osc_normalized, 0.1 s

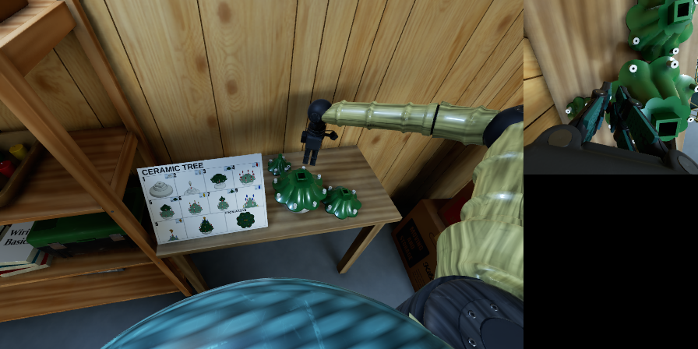R 711 -436 143, 0 0 -100, -82 57 1, 11. Base. Head -19 49. Camera 124 -26 847, 62 -21 -76, -32 -95 0

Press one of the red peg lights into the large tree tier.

[-0.002, -0.001, -0.038, 0.000, 0.000, 0.000, 1.00, 0.000, 0.000, 0.000, 0.000, 0.000]
